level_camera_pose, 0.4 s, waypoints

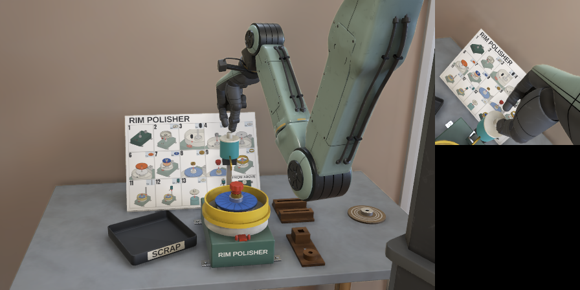R 31 360 1183, -3 100 0, -40 -2 92, 8, tips 19 37 149, 21 75 150, 8 53 83, -14 49 75. Base. Camera 643, 0 34 94, 100 -1 0
R508590546497600500460498592008t500500500i500500500m500500500r500500500 B500500500

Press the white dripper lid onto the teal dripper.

R508589546497600500460499592011t501499500i500503500m500500504r500499505
